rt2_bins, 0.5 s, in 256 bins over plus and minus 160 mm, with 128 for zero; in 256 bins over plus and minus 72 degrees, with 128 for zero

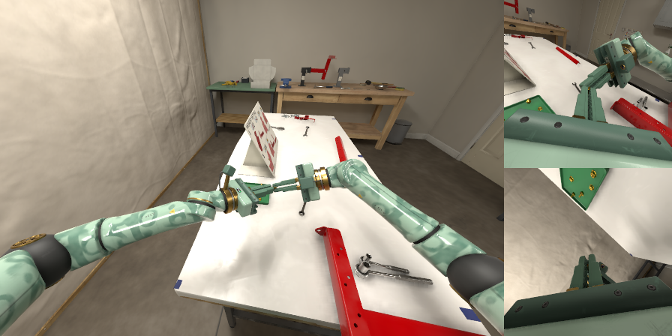R 587 -81 167, 15 92 -37, -62 -20 -76, 5. L 570 -51 175, 50 -85 -17, -86 -50 0, 3. Base. Head 0 35. Camera 179 0 530, 82 0 -57, 0 -100 0

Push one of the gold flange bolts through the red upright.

0 128 128 128 128 128 128 255 128 130 129 128 128 128 239 128 128 128 128 128
